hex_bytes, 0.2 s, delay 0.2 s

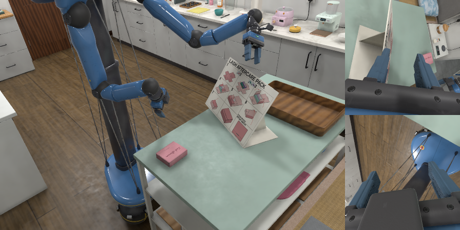R -101 761 1151, 18 82 54, -25 57 -78, 94. L 330 558 1189, -15 65 -75, -84 -48 -24, 47. Base. Camera 897, -5 58 81, 100 8 0

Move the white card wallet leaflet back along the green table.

80080080080080080000080080080080080080080B7EF80181F
